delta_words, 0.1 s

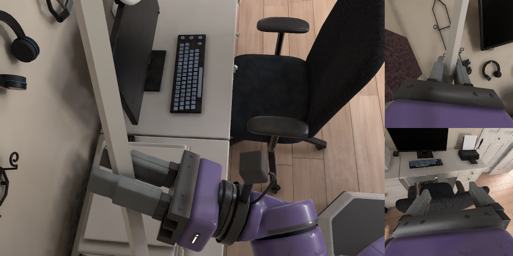R 576 797 839, -79 46 41, 29 -30 91, 94. L -126 344 126, -91 -33 27, 9 47 88, 28. Camera 2007, -9 89 45, 100 10 0

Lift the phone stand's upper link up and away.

R right 2 up 1 near 1 tipaway 0 L right 3 up 4 near 1 tipaway 0 close 6
